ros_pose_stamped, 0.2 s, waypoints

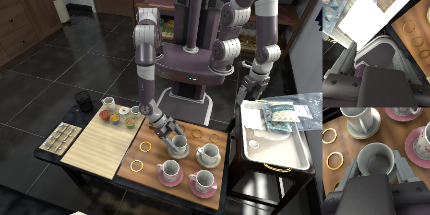R 459 88 77, 14 71 -69, 98 -21 -1, 68. L 232 333 223, 0 0 -100, 65 -76 0, 78. Base. Camera 937 179 822, -64 -23 -73, -33 94 -1
right_pose: {position: {x: 0.4594, y: 0.0884, z: 0.0774}, orientation: {x: -0.715, y: -0.576, z: -0.304, w: 0.253}}
right_gripper: {position: 0.0678}
left_pose: {position: {x: 0.2315, y: 0.3328, z: 0.2231}, orientation: {x: -0.938, y: -0.345, z: -0.002, w: 0.000}}
left_gripper: {position: 0.0783}
base: {forward: 0.0000, left: 0.0000, turn_left: 0.000}

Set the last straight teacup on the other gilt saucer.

right_pose: {position: {x: 0.4590, y: 0.0885, z: 0.0750}, orientation: {x: -0.716, y: -0.576, z: -0.304, w: 0.252}}
right_gripper: {position: 0.0538}
left_pose: {position: {x: 0.2314, y: 0.3329, z: 0.2231}, orientation: {x: -0.938, y: -0.346, z: -0.001, w: 0.000}}
base: {forward: 0.0000, left: 0.0001, turn_left: 0.000}
